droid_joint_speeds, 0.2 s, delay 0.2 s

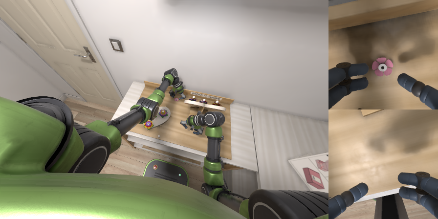R joints -14 -5 127 37 -101 128, 398 -74 111, 0 0 -100, -17 -99 0, 42, tips 0 -30 130, 12 29 131, -12 29 131. L joints -7 43 45 40 -93 82, 682 74 37, 0 0 -100, -27 -96 0, 40, tips 0 29 129, 12 -28 130, -12 -28 130. Torso joints 621. Base. Camera 99 18 811, 49 14 -86, 28 -96 0

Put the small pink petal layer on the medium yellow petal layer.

[0.00, 0.00, 0.00, 0.00, 0.00, 0.00, 0.67, 0.000, 0.000, 0.000, 0.000, 0.000, 0.000, 0.000, 0.000, 0.000, 0.00, 0.05, -0.18, 0.00, 0.10, -0.09, 0.67, 0.000, 0.000, 0.000, 0.000, 0.000, 0.000, 0.000, 0.000, 0.000, 0.000, 0.000, 0.000, 0.00]
